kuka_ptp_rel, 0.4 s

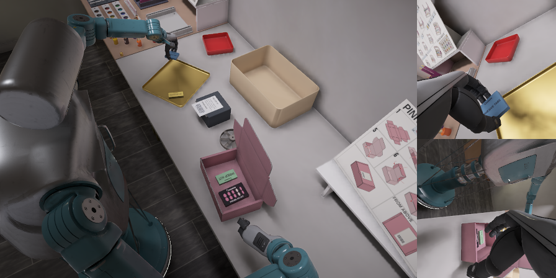R joints 38 48 -10 83 98 -104 -119, 471 -340 181, 39 30 -87, -57 82 2, 73, tips 15 3 124, 21 91 125, 4 90 125. L joints 57 72 -65 72 49 -50 62, 513 618 93, 0 0 -100, -69 -73 0, 40, tips 15 -19 125, 21 -73 126, 4 -74 126. Torso joints 303. Base. Camera 229 -534 1030, 22 53 -81, 93 -38 1

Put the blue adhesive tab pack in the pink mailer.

R: GRIP(72.9)
L: PTP_REL {A1 -0.92, A2 5.37, A3 0.70, A4 14.76, A5 2.86, A6 1.91, A7 -8.29}
L: GRIP(25.0)
